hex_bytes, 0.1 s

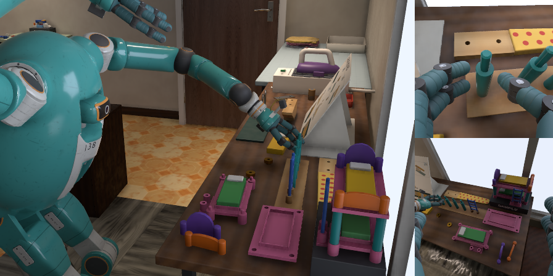R -94 115 898, 85 50 13, 11 8 -99, 126, tips 0 -75 146, 12 74 147, -12 74 147. L 272 534 1267, 73 60 -33, -41 0 -91, 30, tips 0 24 145, 12 -23 146, -12 -23 146. Base. Camera 599, 0 37 93, 100 1 0

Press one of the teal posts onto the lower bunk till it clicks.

800800800800800800000800800800800800800800800800800800800800800800D428007F380080080D80080080D800800800800
